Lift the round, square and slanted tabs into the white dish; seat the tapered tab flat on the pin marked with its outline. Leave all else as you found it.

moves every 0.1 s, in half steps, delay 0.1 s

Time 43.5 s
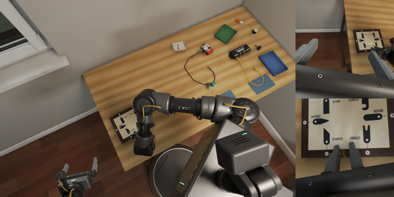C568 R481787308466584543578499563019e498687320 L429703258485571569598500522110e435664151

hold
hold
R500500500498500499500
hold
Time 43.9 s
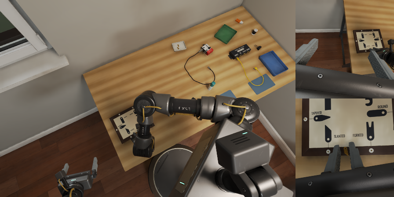C568 R480788307466584542577500563019e499688320 L429703259485571569598500522110e435664151

R500500500
hold
R500504500500500500495
R500510500500502500500
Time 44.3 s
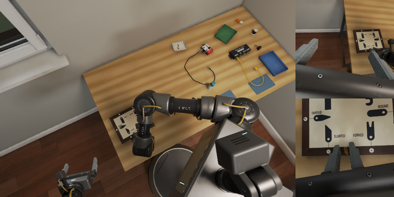C568 R480788307466584542577500563019e499688321 L429703259485571569598500522110e435664151

R500514500
R500516500
R500512500
hold
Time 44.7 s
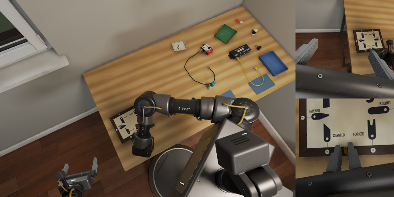C568 R480790307466584542578500563014e499690320 L429703259485571569598500522110e435664151

hold
R500506500500500500500
R500506500500500500493
hold
hold
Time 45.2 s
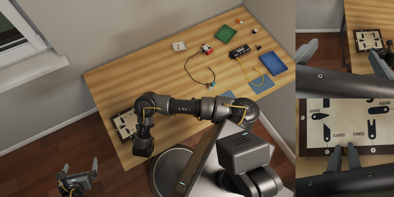C568 R480790307466584543578500562014e499691320 L429703259485571569598500522110e435664151

hold
R501506504
R497506509498502499497
R492506518498504499500
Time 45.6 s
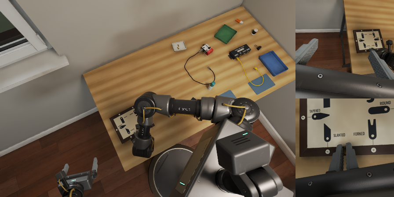C568 R480790306466584543578500563007e499691320 L429703258485571569598500522110e435664151

R487506527500506500500
R481506536500506500500
R476506545
R475506549498504499500
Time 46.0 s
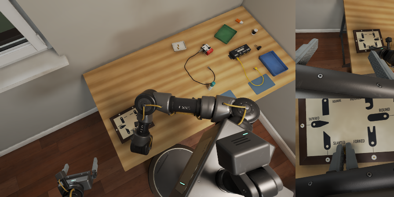C568 R477790311467584544580500560007e500690323 L429703258485571569598500522110e435664151

R474506550498506499500
R472506552e514504545
R472506552500504500500e516508546
R472506552500504500500e516506541
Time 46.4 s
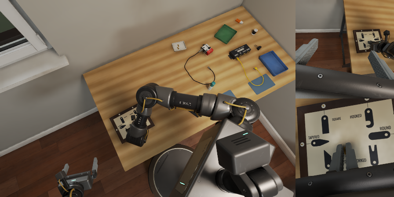C568 R472790321469584545582500558007e501688331 L429703258485571569598500522110e435664151

R473506550498504499500e515504537
R473506550498504499500e518510540
R474506552500506500500e519512538
R474506552500506500500
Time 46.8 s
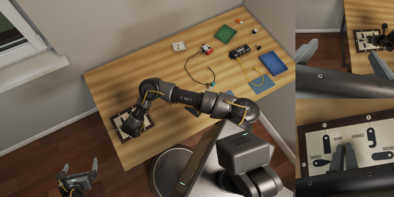C568 R466790330470584545583500555007e505689339 L429703258485571569598500522110e435665151

R472506552
R473506548500504500500e516512527
R478506541498504499500e517516525
R485506533498506499500
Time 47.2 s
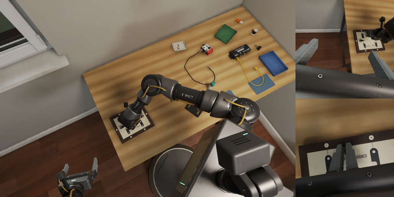C568 R461790340471584547585500552007e507690344 L429703258485571569598500522110e435664151

R490506524500504500500
R493504515500504500500
R497502508
R499502502500500500505
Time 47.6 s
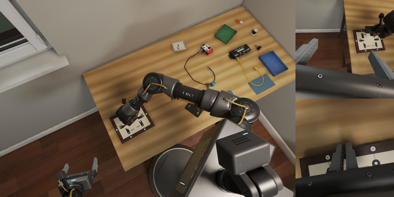C568 R458790345473584547587500550007e508691346 L429703258485571569598500522110e435664151

hold
hold
hold
R500500500500500500506
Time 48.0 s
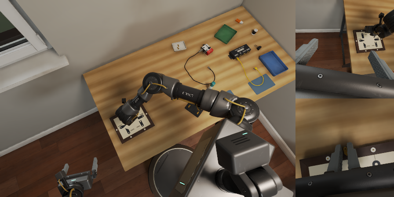C568 R458790345473584548587500549012e509691346 L429703259485571569598500522110e435664151

R500496500
R497494503
R495494509
hold
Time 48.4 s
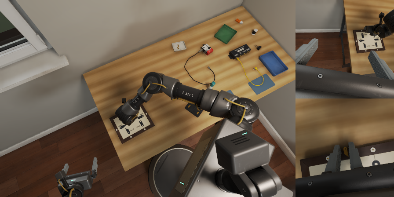C568 R458790346473584548587500550018e508691346 L429703259485571569598500522110e435664151

R499498504
hold
hold
hold
R500502500503500503496
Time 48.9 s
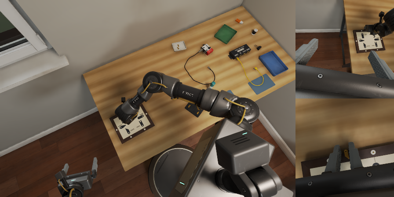C568 R458789347473584548587500550018e509691347 L429703259485571569598500522110e435664151

R500506500507500504500
R500510500
R499512502504500501500
R499508502
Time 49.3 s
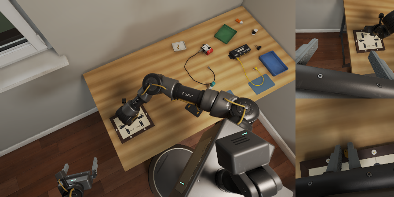C568 R457791347471582550587500549014e508692345 L429703259485571569598500522110e435664151

hold
hold
R503500499500500500493
hold
R500500500
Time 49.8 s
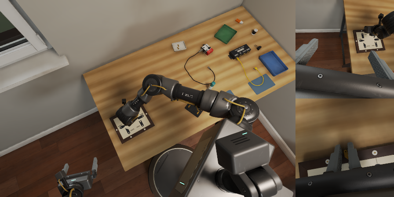C568 R458792347471581551587500549012e508693345 L429703259485571569598500522110e435664151

hold
R500498500
R500492500
R500484500
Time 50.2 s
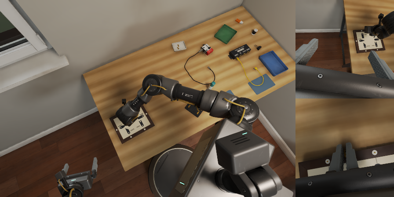C568 R458791347471581551587500549007e508693345 L429703259485571569598500522110e435664151

R500478500
R500478500
hold
hold
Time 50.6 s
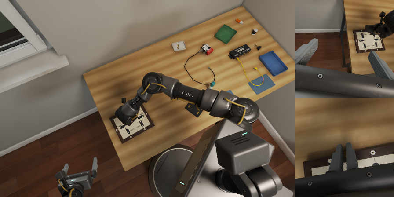C568 R457787347471581551587500549007e508690346 L429703259485571569598500522110e435664151

hold
R521482526500504500500
R543464555502508501500
R562460580502510501500
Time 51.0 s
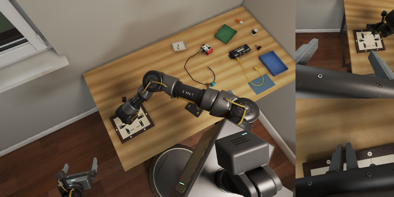C568 R460785350472581551588500548007e509689348 L429703258485571569598500522110e435664151

R572472588502512501500e544466576
R574480593502512501500
R574484593502512501500
R573486595502512501500
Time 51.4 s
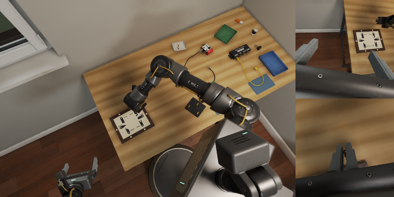C568 R474780367475580554591500541007e517683363 L429703259485571569598500522110e435664151

R576490593502512501500
R576492593502512501500e569484559
R576494593502512501500e580490563
R573494595502512501500e591498562
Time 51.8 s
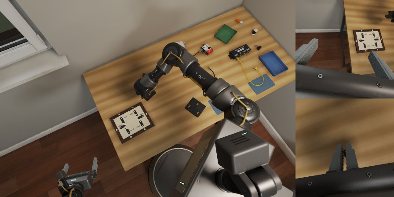C568 R489777386480579557594500533007e531679377 L429703259485571569598500522110e435665151

R574496593502512501500e600508559
R576496593504512499500e600510553
R577498596504514501500
R575498595504512501500
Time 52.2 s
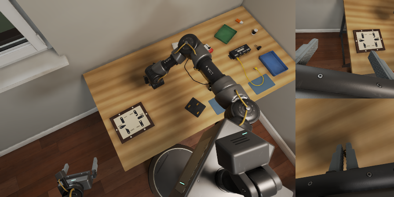C568 R504777405485578560597500525007e551680389 L429703259485571569598500522110e435664151

R576500593502512501500
R575500591502512501500e591502525
R574502593502512501500
R574504593504512501500
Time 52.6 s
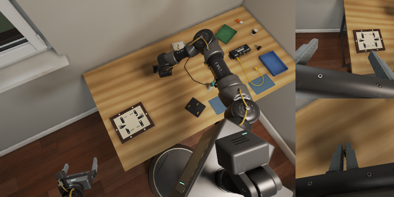C568 R519777424490577563599500516007e569680395 L429703259485571569598500522110e435665151

R575502595504512501500
R576504593504512501500
R575506591502512501500
R575508591502512501500e551512500
